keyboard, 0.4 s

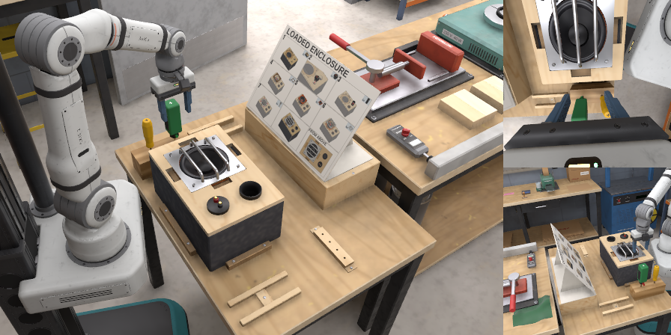R -193 876 1110, 0 100 -1, -83 0 -56, 64. Base. Camera 1143, 1 70 71, 100 -2 0

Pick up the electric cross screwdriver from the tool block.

> a25 f1 w76
